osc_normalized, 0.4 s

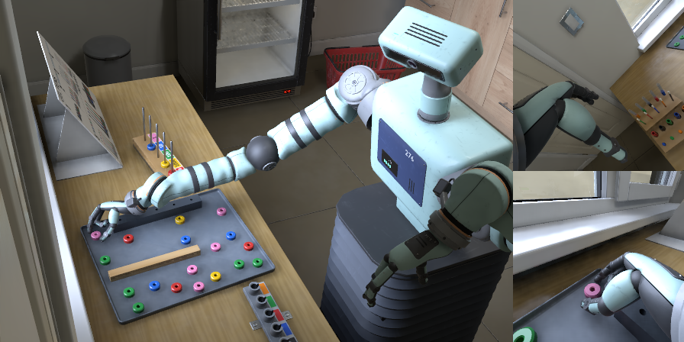R 762 -311 16, 61 35 -71, 50 -87 0, 20, tips 13 17 104, 13 62 106, 5 36 62. L 404 390 426, 0 0 -100, -100 0 0, 81, tips 13 10 103, 18 -89 104, 3 -90 105. Base. Camera 889 870 1137, -34 -71 -62, -92 39 6

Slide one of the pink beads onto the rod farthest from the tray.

[0.000, 0.000, 0.000, 0.000, 0.000, 0.000, 0.82, 0.000, 0.048, 0.000, 0.001, -0.045, 0.000, 0.000, 0.000, 0.000, 0.000, 0.000, 0.000, 0.000, 0.000, 0.000, -1.00, 0.000, 0.000, 0.000, 0.000, 0.000, 0.000, 0.000, 0.000, 0.000, 0.000, 0.000, 0.000]
